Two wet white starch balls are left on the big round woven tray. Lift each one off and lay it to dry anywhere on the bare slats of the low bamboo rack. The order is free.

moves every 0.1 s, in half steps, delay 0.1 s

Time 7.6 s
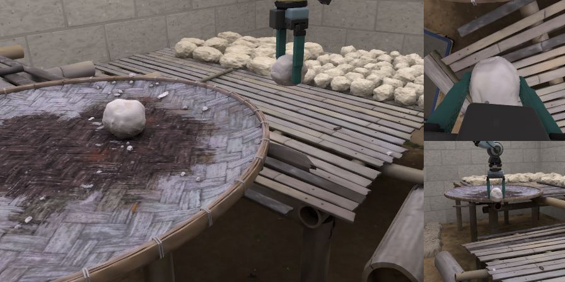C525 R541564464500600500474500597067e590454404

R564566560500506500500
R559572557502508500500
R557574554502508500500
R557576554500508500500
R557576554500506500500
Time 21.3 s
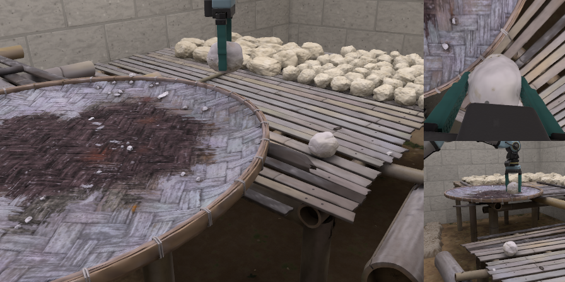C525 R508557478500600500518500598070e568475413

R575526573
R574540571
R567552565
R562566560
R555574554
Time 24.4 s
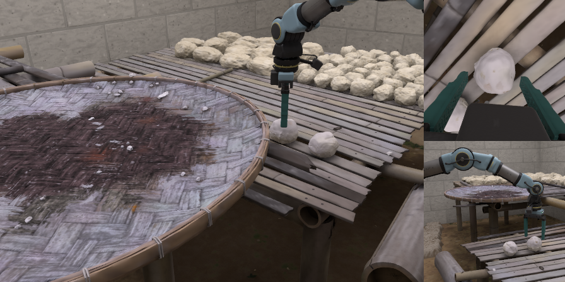C525 R548606517500600500518500598080e583508442

R500434500
R500460498
R500482498
hold
hold
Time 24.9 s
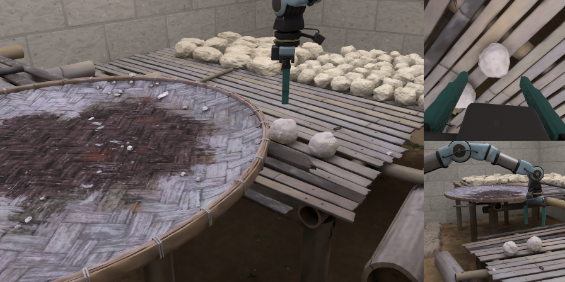C525 R548592517500600500518500598080e585500440

R500498500
hold
hold
hold
hold
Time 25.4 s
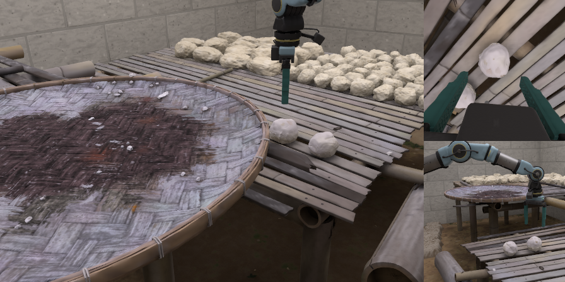C525 R548592517500600500518500598080e585500440

hold
hold
hold
hold
hold
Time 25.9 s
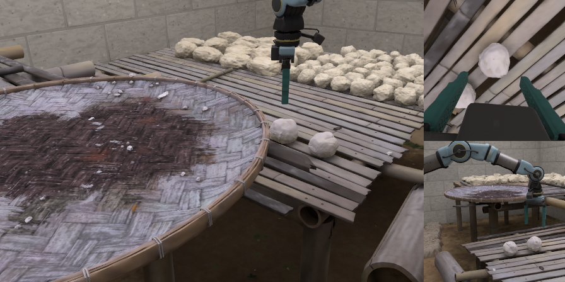C525 R548592517500600500518500598080e585500440

done
